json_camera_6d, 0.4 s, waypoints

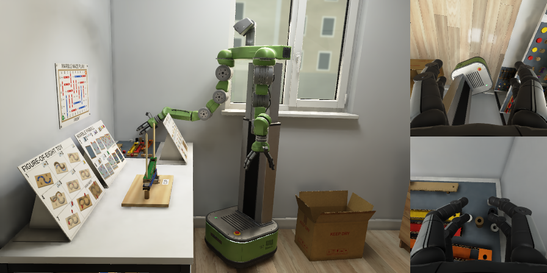R -503 -43 2319, -83 55 2, -12 -22 97, 36, tips 18 -26 147, 18 26 146, -18 26 146, -18 -26 147. L 298 169 1667, -4 97 22, -99 0 -15, 126, tips 18 74 147, 18 -74 147, -18 -74 147, -18 74 147. Base. Camera 1350, 4 -97 -22
{"right": {"position": [-0.503, -0.043, 2.319], "rotation": [-0.541, -0.803, -0.252, -0.121, -0.222, 0.968], "gripper": 0.036, "thumb": [0.018, -0.026, 0.147], "index": [0.018, 0.026, 0.146], "middle": [-0.018, 0.026, 0.146], "ring": [-0.018, -0.026, 0.147]}, "left": {"position": [0.298, 0.169, 1.667], "rotation": [0.146, 0.222, -0.964, -0.989, -0.002, -0.150], "gripper": 0.126, "thumb": [0.018, 0.074, 0.147], "index": [0.018, -0.074, 0.147], "middle": [-0.018, -0.074, 0.147], "ring": [-0.018, 0.074, 0.147]}, "base": [0.000, 0.000, 0.000]}

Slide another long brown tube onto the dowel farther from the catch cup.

{"right": {"position": [-0.504, -0.006, 2.328], "rotation": [-0.543, -0.803, -0.247, -0.112, -0.222, 0.969], "gripper": 0.036, "thumb": [0.018, -0.026, 0.147], "index": [0.018, 0.026, 0.147], "middle": [-0.018, 0.026, 0.147], "ring": [-0.018, -0.026, 0.147]}, "left": {"position": [0.298, 0.169, 1.667], "rotation": [0.146, 0.222, -0.964, -0.989, -0.002, -0.150], "gripper": 0.126, "thumb": [0.018, 0.074, 0.147], "index": [0.018, -0.074, 0.147], "middle": [-0.018, -0.074, 0.147], "ring": [-0.018, 0.074, 0.147]}, "base": [0.000, 0.000, 0.000]}
